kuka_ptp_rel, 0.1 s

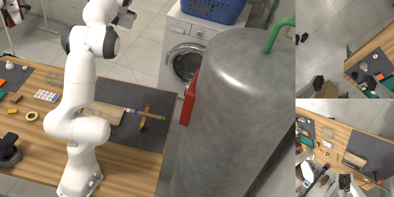R joints 9 25 -3 76 20 92 -198, 690 -223 373, -26 29 -92, 33 -87 -37, 1. L joints -64 66 84 97 -68 78 -189, 722 419 227, 6 -2 -100, -62 -79 -2, 80. Camera -525 -775 1218, 68 17 -72, 32 -95 7

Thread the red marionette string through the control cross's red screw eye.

R: GRIP(0.0)
